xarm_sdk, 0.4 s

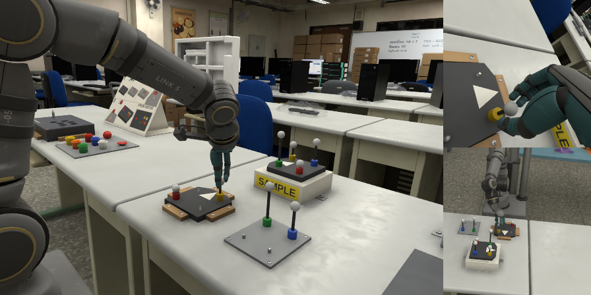R 479 29 65, -2 -1 -100, 81 59 -2, 27, tips 12 20 104, 18 59 105, 3 59 105. Base. Camera 34 -434 326, 67 69 -28, 72 -69 2
arm.set_servo_cartesian([478.8, 28.7, 65.4, -179.0, -0.1, 126.3])
arm.set_gripper_position(285)
arm.move_thumb(12.4, 19.6, 104.3)
arm.move_index(17.8, 58.9, 105.0)
arm.move_middle(3.1, 59.5, 105.0)
base.move(0.0, 0.0, 0.0)

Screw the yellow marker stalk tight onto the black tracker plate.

arm.set_servo_cartesian([480.9, 28.8, 66.3, -180.0, 0.1, 186.3])
arm.set_gripper_position(287)
arm.move_thumb(12.0, 19.2, 104.3)
arm.move_index(17.8, 58.3, 105.0)
arm.move_middle(3.1, 59.6, 104.9)
base.move(0.0, 0.1, 0.0)
